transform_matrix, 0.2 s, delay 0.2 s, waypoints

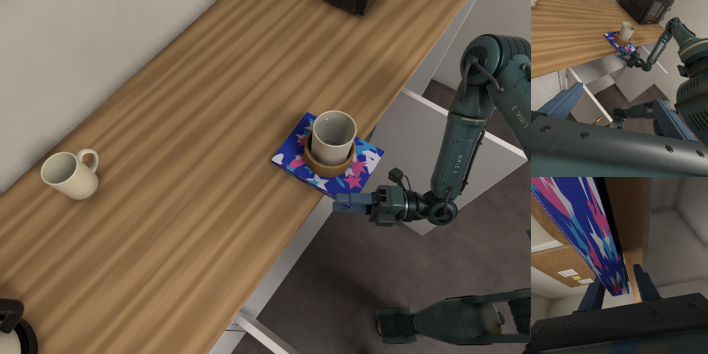R 328 -405 910, 98 -21 0, -1 -1 -100, 44. L 439 92 1197, -19 -84 -51, -97 9 21, 110. Camera 485 -162 1625, -1 -42 -91, -99 13 -5
right matrix: -0.207 -0.006 0.978 0.328 -0.978 -0.008 -0.207 -0.405 0.009 -1.000 -0.004 0.910; gripper: 0.044
left matrix: 0.132 -0.973 -0.187 0.439 -0.539 0.088 -0.838 0.092 0.832 0.212 -0.513 1.197; gripper: 0.110

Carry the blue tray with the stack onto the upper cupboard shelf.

right matrix: -0.202 -0.009 0.979 0.328 -0.979 -0.011 -0.202 -0.407 0.013 -1.000 -0.006 0.911; gripper: 0.039
